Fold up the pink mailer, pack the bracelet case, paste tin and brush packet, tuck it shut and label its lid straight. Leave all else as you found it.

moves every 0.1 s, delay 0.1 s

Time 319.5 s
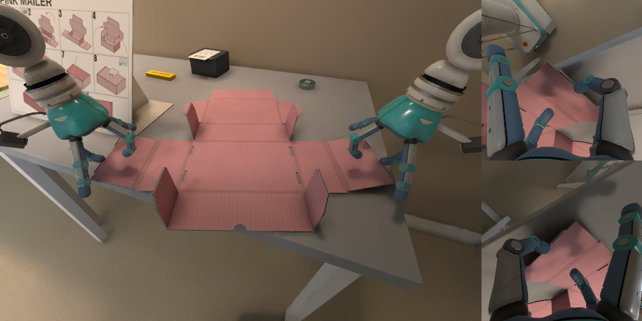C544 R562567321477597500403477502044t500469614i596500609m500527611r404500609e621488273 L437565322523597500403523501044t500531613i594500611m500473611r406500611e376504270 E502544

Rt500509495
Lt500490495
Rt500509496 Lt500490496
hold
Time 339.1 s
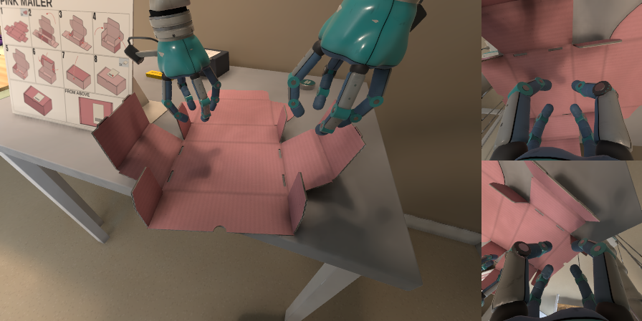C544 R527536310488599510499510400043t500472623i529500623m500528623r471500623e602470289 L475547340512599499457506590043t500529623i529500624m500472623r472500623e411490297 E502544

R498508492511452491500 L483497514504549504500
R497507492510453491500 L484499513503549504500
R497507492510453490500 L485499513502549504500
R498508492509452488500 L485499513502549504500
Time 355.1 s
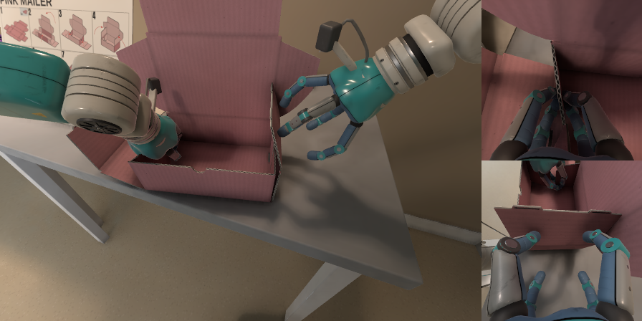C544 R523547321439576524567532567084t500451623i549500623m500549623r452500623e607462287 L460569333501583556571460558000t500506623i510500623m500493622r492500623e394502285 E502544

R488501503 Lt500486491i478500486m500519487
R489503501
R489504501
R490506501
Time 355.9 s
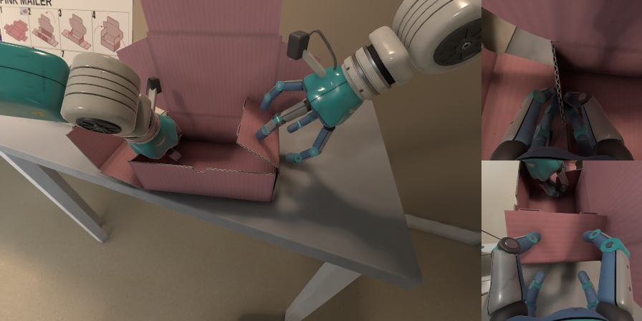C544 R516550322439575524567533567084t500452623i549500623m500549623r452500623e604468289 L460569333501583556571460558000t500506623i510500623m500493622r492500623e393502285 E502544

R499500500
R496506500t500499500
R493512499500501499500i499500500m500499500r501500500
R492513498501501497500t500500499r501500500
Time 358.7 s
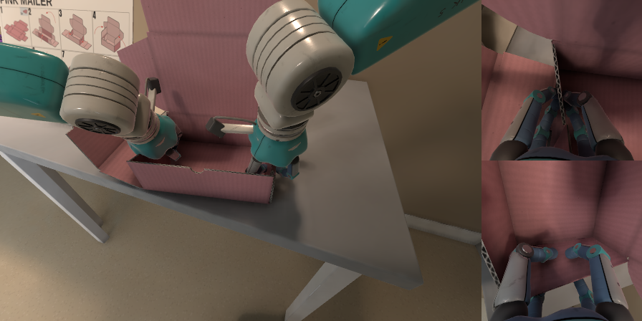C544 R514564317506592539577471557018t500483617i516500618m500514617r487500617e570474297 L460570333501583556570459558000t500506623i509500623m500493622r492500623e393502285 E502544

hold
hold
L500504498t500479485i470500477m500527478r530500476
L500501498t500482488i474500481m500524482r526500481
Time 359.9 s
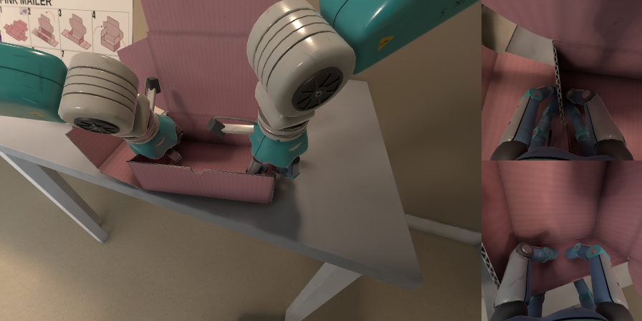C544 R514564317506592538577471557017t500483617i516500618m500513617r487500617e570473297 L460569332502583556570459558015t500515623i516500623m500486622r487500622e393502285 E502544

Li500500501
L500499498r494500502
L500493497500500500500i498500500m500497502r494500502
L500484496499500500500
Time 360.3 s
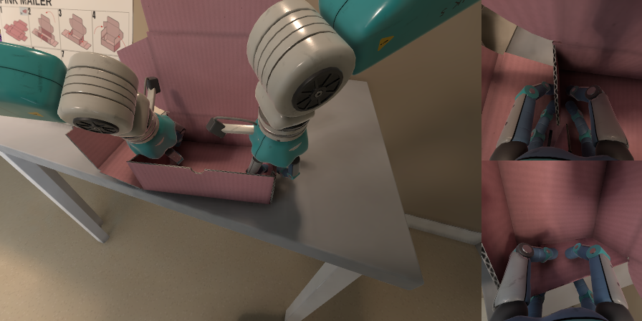C544 R514564316506592538577471557017t500483617i516500618m500513617r487500617e570473297 L460569332502583556570459558021t500518623i519500623m500483623r481500622e393502285 E502544

Rt500505497 L500473495498500500500m500499501r500500501
L499466493497500500500m500501500r504500500
L500462493496500501500
L500463493495502501500t500496500i496500500m500506499r504500499
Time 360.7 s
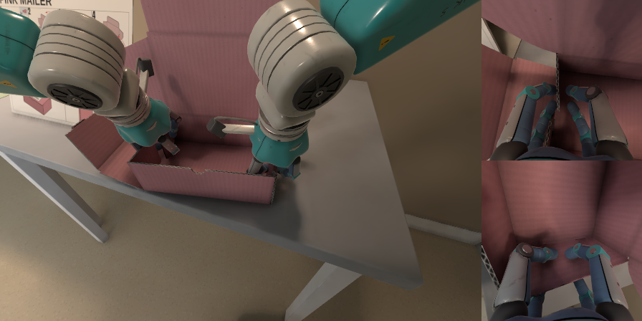C544 R514564316506592538577471557017t500483617i516500618m500513617r487500617e570473297 L460557330502585553571462560023t500518623i518500623m500481624r480500623e390495287 E502544

L502469494492514500500t500495500i495500500m500506499r505500500
L503475496488528499500t500495500i495500500m500506500r505500500
L506479497488535497500t500495500i495500500m500505500r505500500e483467498
L510481498491537494500t500495500i495500500m500505500r505500500
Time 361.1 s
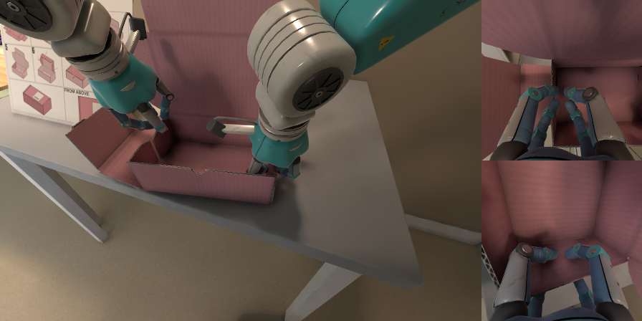C544 R514564316506592538577471557017t500483617i516500618m500513617r487500617e570473297 L461545327515591539585468542012t500513623i514500623m500487623r485500623e384482287 E502544

L517486499495537490500t500495500i495500500m500506500r505500500
L523490501500537486500t500495500i494500500m500506500r505500500
L529495503506535482500t500495500i494500500m500506500r506500500
L534499505510532480500t500495500i494500500m500505500r506500500
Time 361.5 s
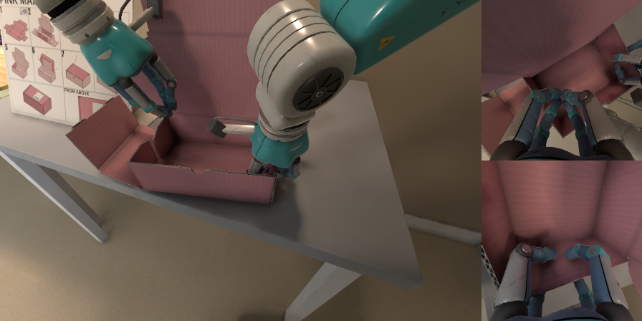C544 R514564316506592538577471557017t500483617i516500618m500513617r487500617e570473297 L470540327546587519589454495001t500507624i509500624m500492624r490500624e382481286 E502544

L536501504513530479500i494500499m500505499r506500499
L536500504515528479500t500496498i493500497m500506497r505500498
L540502504517525478500t500494497i491500495m500509496r508500496
L547504503518522477500m500508496
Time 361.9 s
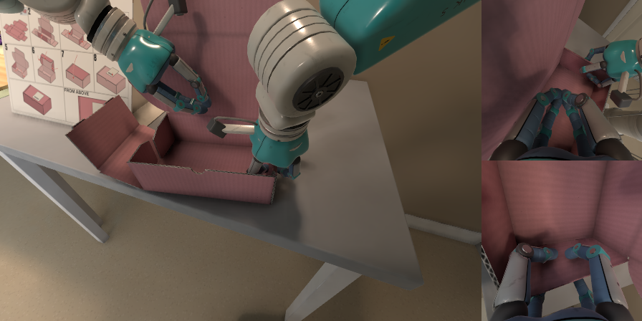C544 R514564316506592538577471557017t500483617i516500618m500513617r487500617e570473297 L486539329576565509560437451000t500506625i508500625m500494625r491500625e388495285 E502544

L553507500514516481500t500493497i490500495m500509495r508500496
L556509498509510486500
L552510497505506490500t500494497
L544511496502504492500t500495497i492500496m500507496r507500496
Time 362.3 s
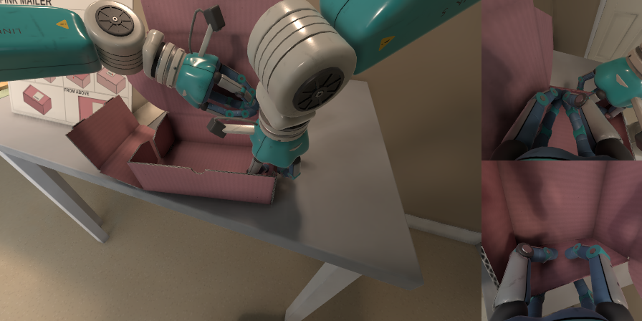C544 R514564316506592538577471557016t500483617i516500618m500513617r487500617e570473297 L509542330591542501531435430000t500505625i508500625m500494625r492500625e407512285 E502544

L529513497
L514516498501501498500
L504515499t500494496i491500495m500508495r508500496
L501512498
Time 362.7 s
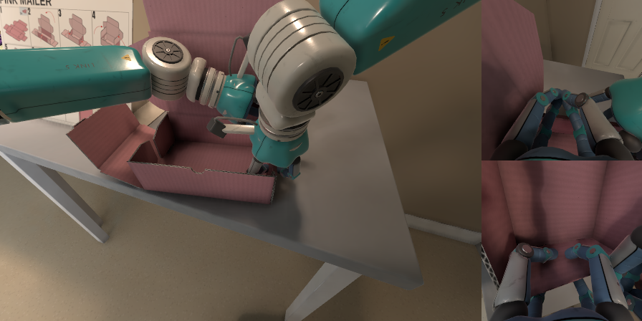C544 R514564316507592538577471557016t500484617i515500618m500513617r488500616e570474297 L520548330593536499525434429000t500506624i508500625m500494625r493500624e416518283 E502544

L499511498
Rt500504498 L499511499t500494497m500508496
Lr505500497
hold
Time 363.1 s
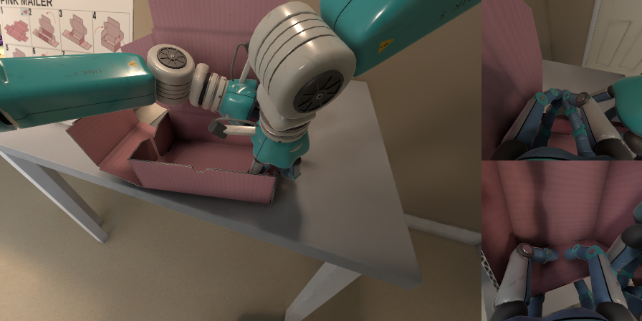C544 R515564317507592538577471557014t500485616i514500618m500512617r488500616e570474297 L520548330593536499524434429000t500506624i508500625m500494624r494500624e417518284 E502544

Rt500502499i485500491m500488493r509500495 Lt500495497
R499502500t500499501i489500494m500492496r505500497 L499511499i492500496
R499505500t500497501i491500495m500494497r503500498 L499512499m500507496r504500497
R499508500t500496502i493500496m500496498r501500500
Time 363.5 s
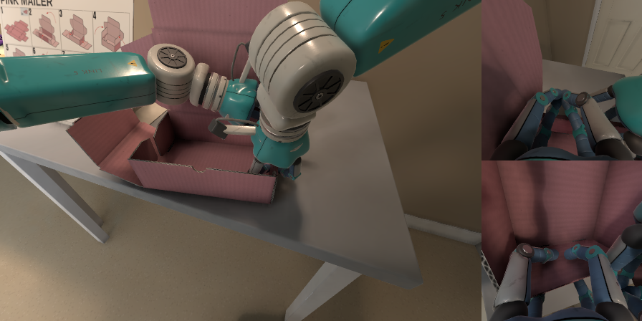C544 R515564317507592539577471557015t500484617i514500618m500512617r488500616e570474297 L520549330593536499525434429000t500506624i508500625m500494624r494500624e417518284 E502544

R499510500i494500497m500497499r500500501 L499512499t500495497
R499511500t500497501i495500498m500498499r499500501
R499509500t500498501i496500499m500499500r499500501 Lm500506496r503500497
Rt500498501i497500499 Lt500496497
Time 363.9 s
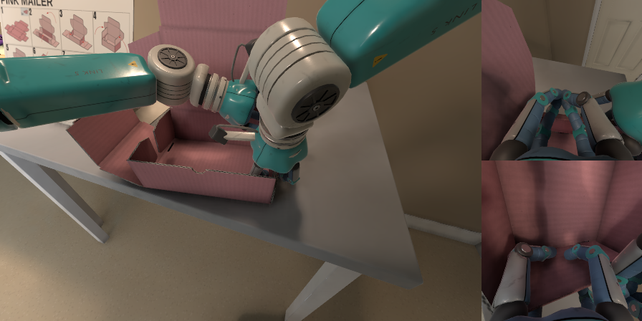C544 R515568317507592538577471557020t500480618i514500617m500513617r487500617e570477297 L520549330593536499525434429000t500507624i508500625m500494624r494500624e417518284 E502544

Rt500506499i490500497m500491497r506500498
R500501501m500491497 Lr502500497
Rt500506499 Lm500505496
R500502501r506500498 Li493500496
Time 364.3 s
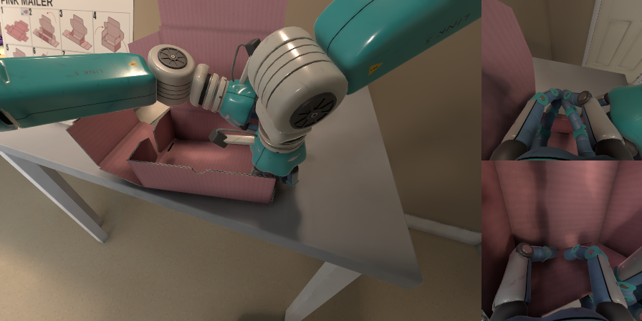C544 R514568317506592538577471557016t500484618i513500618m500513618r487500617e570477297 L520549330593536499525434429000t500507623i507500625m500494624r494500623e417518284 E502544

Rt500501500 Lr501500498
Rt500500501i493500497m500493498r504500499 Lt500497497m500504497
Rt500498501i495500499m500496499r502500500 L499513498
R500503501t500497502i497500500m500498500r500500501
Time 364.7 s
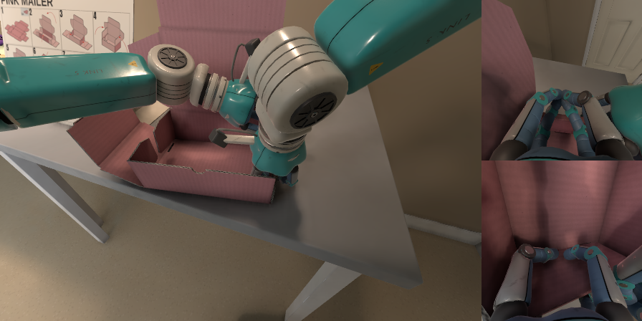C544 R514568317506592539577471557016t500484619i513500619m500513618r487500618e570477297 L520549330593536499525434429000t500507623i507500624m500494623r494500622e417518284 E502544

Rt500496501i498500500m500499500r499500501 L499514498r500500498
R500503501t500497501i499500500r498500501 Lm500503497
Rt500497501i501500500m500502501r496500501 Lt500497498
R500502501t500496502i507500502m500507503r492500503 Li494500496m500503498r499500499
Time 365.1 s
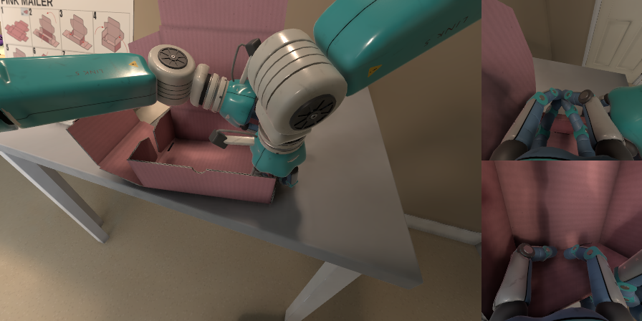C544 R514569317506592538577471557020t500480620i514500620m500514619r486500619e570477297 L520549330593536499525434429000t500507622i507500624m500494622r494500622e417518284 E502544

Rt500494503i511500504m500511504r490500504
Rt500495502i511500503m500510503r491500503 Lr498500499
Lt500498498i494500497
L498514498
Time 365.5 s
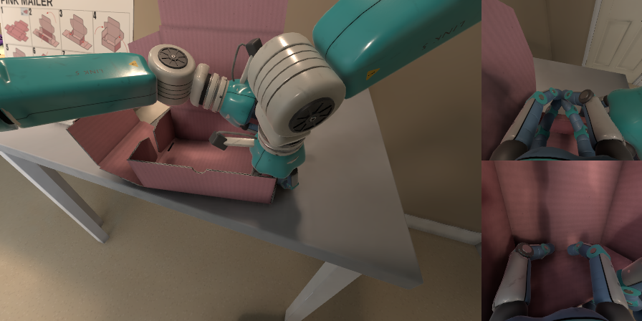C544 R514569317506592538577471557036t500475623i524500623m500524623r476500623e569478297 L520549330593536499525434429000t500507622i508500624m500494622r494500621e417518284 E502544

Lm500503498
hold
hold
Lr498500500
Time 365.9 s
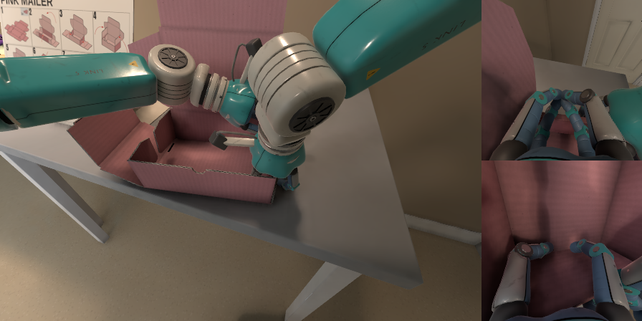C544 R514569317506592538577471557038t500474623i526500623m500526623r474500623e570478297 L520549330593536499525434429001t500508621i508500624m500494622r495500621e417518284 E502544

hold
R501499501
hold
R501500501
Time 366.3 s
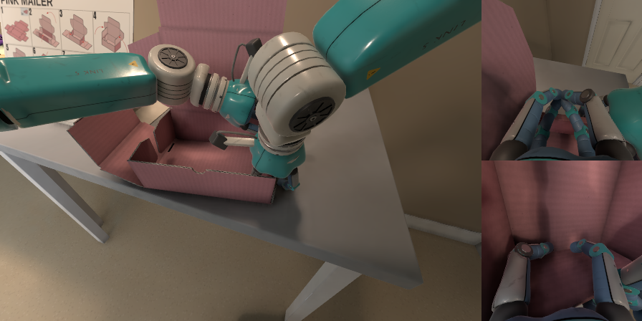C544 R515569317506592538577471557038t500474623i526500623m500526623r474500623e570478297 L520549330593536499525434429001t500508621i508500624m500494622r495500621e417518284 E502544

hold
hold
hold
Lr499500500
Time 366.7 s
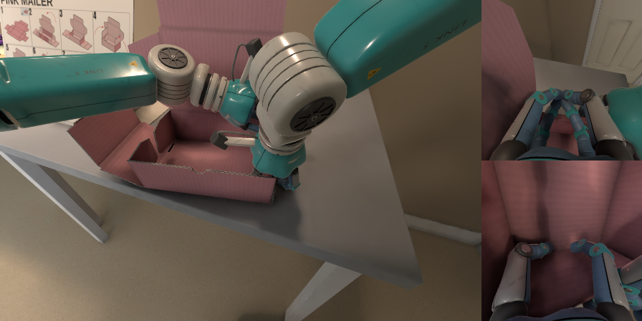C544 R515569317506592538577471557038t500474623i526500623m500526623r474500623e570478297 L520549330593536499525434429001t500508621i508500624m500494622r495500621e417518284 E502544

Li495500497
hold
hold
Lr499500499
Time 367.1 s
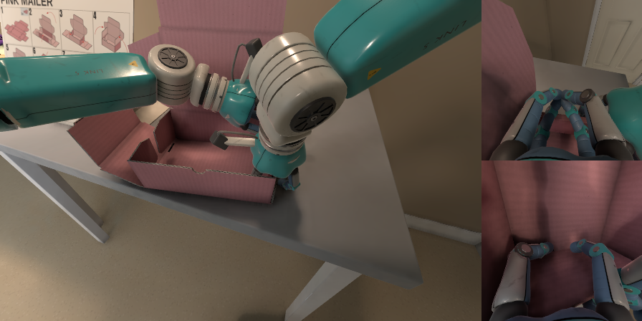C544 R515569317506592538577471557038t500474623i526500623m500526623r474500623e570478297 L520549330593536499525434429001t500508621i508500623m500494622r495500621e417518284 E502544

hold
hold
hold
hold
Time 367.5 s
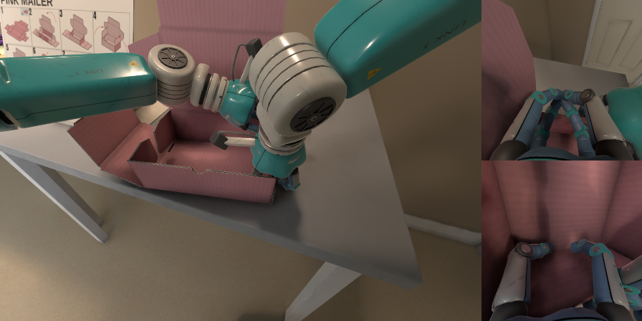C544 R515569317506592538577471557038t500474623i526500623m500526623r474500623e570478297 L520549330593536499525434429001t500508621i508500623m500494622r495500621e417518284 E502544

hold
hold
hold
hold
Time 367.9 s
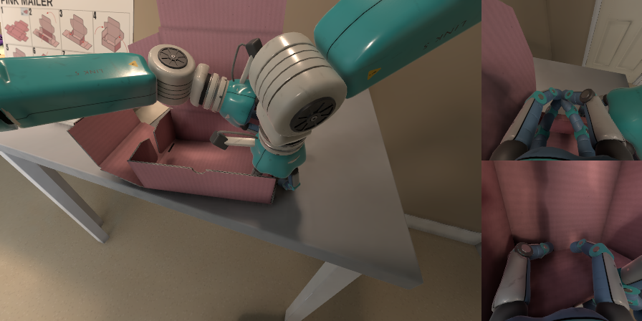C544 R515569317506592538577471557038t500474623i526500623m500526623r474500623e570478297 L520549330593536499525434429001t500508621i508500623m500494622r495500621e417518284 E502544

hold
hold
hold
hold
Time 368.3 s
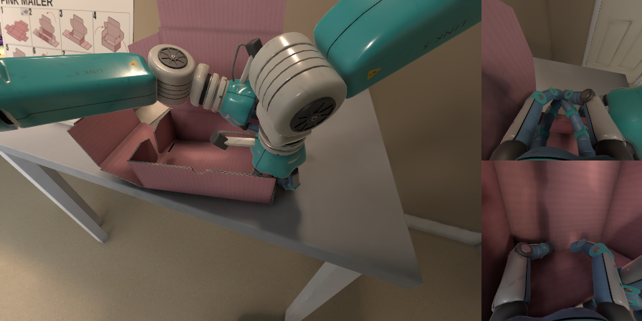C544 R515569317506592538577471557038t500474623i526500623m500526623r474500623e570478297 L520549330593536499525434429001t500508621i508500623m500494622r495500621e417518284 E502544

hold
hold
hold
hold
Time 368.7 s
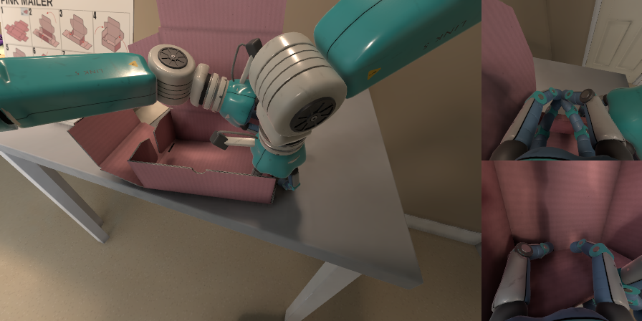C544 R515569317506592538577471557038t500474623i526500623m500526623r474500623e570478297 L520549330593536499525434429001t500508621i508500623m500494622r495500621e417518284 E502544

hold
Lt500497499
Li495500497
hold
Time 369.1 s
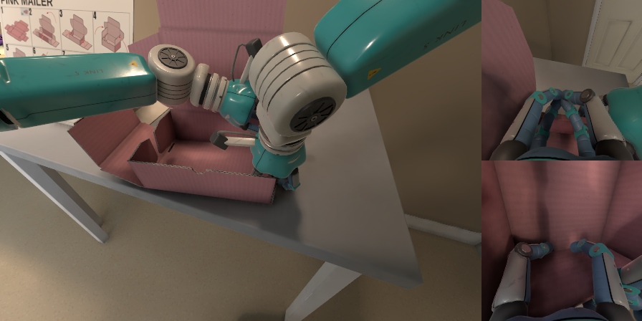C544 R515569317506592538577471557038t500474623i526500623m500526623r474500623e570478297 L520549330593536499525434429001t500508622i508500623m500494622r495500621e417518284 E502544

hold
L495505498
Rt500504500i496500500m500496500r504500500 L492496499
R500499501t500505500i495500500m500495500r505500500 L487488500500500501500r500500499
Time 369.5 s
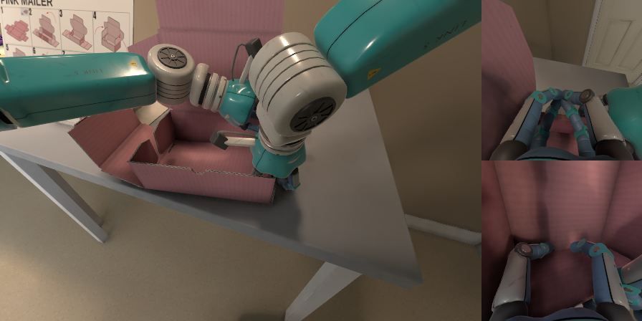C544 R514569316506592538577472557038t500474623i526500623m500526623r474500623e570478297 L519548330593537499525434429001t500507622i508500623m500493622r493500621e415517284 E502544

L481480500501499501500t500498499
Rt500505500i495500500m500495500r505500500 L473480499501499504500
Rt500505500i495500500m500495500r505500500 L465486499501500506500
R500500499t500505500i495500500m500495500r505500500 L459489500501500507500t500504501i501500501m500497502r495500502
